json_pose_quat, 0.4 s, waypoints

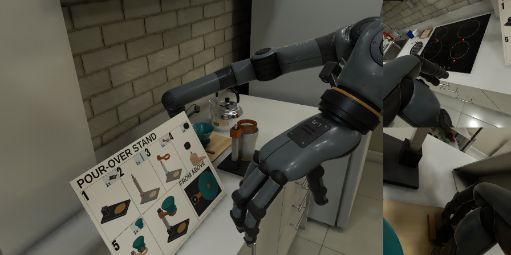R 547 -451 850, 1 -1 -100, -16 99 -1, 45, tips 17 16 123, 26 77 125, 6 78 125, -15 78 121. L 575 194 1182, 0 0 -100, -100 0 0, 96, tips 17 13 122, 29 -106 123, 6 -107 125, -18 -107 121. Base. Camera 756 472 1466, -20 -87 -45, -97 25 -5
{"right": {"position": [0.547, -0.451, 0.850], "rotation": [0.004, -0.080, 0.997, -0.004], "gripper": 0.045, "thumb": [0.017, 0.016, 0.123], "index": [0.026, 0.077, 0.125], "middle": [0.006, 0.078, 0.125], "ring": [-0.015, 0.078, 0.121]}, "left": {"position": [0.575, 0.194, 1.182], "rotation": [0.001, 0.707, -0.707, -0.001], "gripper": 0.096, "thumb": [0.017, 0.013, 0.122], "index": [0.029, -0.106, 0.123], "middle": [0.006, -0.107, 0.125], "ring": [-0.018, -0.107, 0.121]}, "base": [0.000, 0.000, 0.000]}

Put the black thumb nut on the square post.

{"right": {"position": [0.547, -0.450, 0.850], "rotation": [0.002, -0.080, 0.997, -0.004], "gripper": 0.036, "thumb": [0.017, 0.021, 0.123], "index": [0.026, 0.072, 0.125], "middle": [0.006, 0.073, 0.125], "ring": [-0.015, 0.073, 0.121]}}
